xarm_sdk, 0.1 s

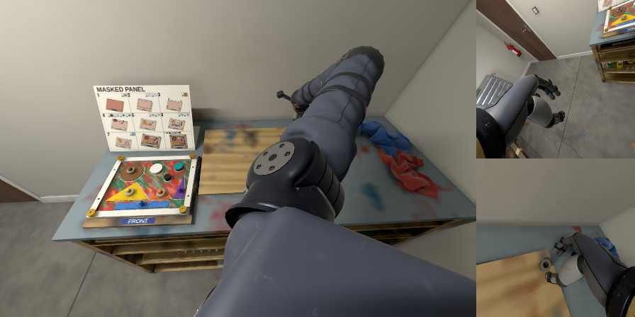R 112 -857 938, 0 0 -100, -29 -96 0, 44, tips 15 17 124, 23 76 125, 6 77 126, -10 40 66, -21 39 59. L 375 482 1241, 0 0 -100, -94 34 0, 34, tips 15 -22 124, 24 -72 126, 6 -71 125, -10 -40 66, -22 -39 60. Base. Head -65 49. Camera 83 -70 1497, 28 -59 -75, -91 -42 0
right.set_servo_cartesian([111.7, -857.3, 937.5, 180.0, 0.0, -16.8])
right.set_gripper_position(390)
right.move_thumb(15.0, 17.5, 124.5)
right.move_index(23.4, 76.2, 125.3)
right.move_middle(5.9, 76.9, 125.6)
right.move_ring(-9.8, 39.9, 65.9)
right.move_little(-20.9, 38.9, 59.5)
left.set_servo_cartesian([375.2, 482.0, 1241.3, -179.9, -0.3, -110.1])
left.set_gripper_position(301)
left.move_thumb(14.9, -22.5, 124.0)
left.move_index(23.7, -71.7, 125.7)
left.move_middle(6.3, -71.3, 125.2)
left.move_ring(-9.7, -40.0, 65.9)
left.move_little(-21.6, -38.8, 59.9)
base.move(0.0, 0.0, 0.0)
head.move(-64.9, 49.0)

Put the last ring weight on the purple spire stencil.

right.set_servo_cartesian([112.5, -858.6, 915.6, 179.9, 0.0, -16.8])
right.set_gripper_position(383)
right.move_thumb(15.0, 18.4, 124.5)
right.move_index(23.4, 75.1, 125.3)
right.move_middle(5.9, 75.4, 125.6)
right.move_ring(-9.9, 39.9, 65.7)
right.move_little(-20.7, 38.8, 59.5)
left.set_servo_cartesian([375.6, 481.4, 1241.4, -180.0, -0.3, -110.1])
left.set_gripper_position(303)
left.move_thumb(15.1, -22.3, 124.0)
left.move_index(23.8, -72.2, 125.7)
left.move_middle(6.3, -70.5, 125.2)
left.move_ring(-9.8, -40.2, 65.5)
left.move_little(-21.4, -38.8, 60.0)
base.move(0.0, -0.1, 0.0)
